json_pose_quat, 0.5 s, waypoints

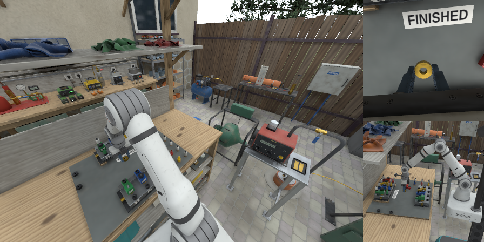R 593 90 98, 1 0 -100, 16 -99 0, 32. Base. Camera -6 97 728, 65 -49 -58, -60 -80 0
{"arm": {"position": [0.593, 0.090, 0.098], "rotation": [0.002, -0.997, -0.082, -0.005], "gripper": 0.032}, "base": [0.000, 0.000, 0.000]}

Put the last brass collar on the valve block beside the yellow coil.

{"arm": {"position": [0.467, -0.054, 0.149], "rotation": [0.002, -0.997, -0.082, 0.001], "gripper": 0.023}}
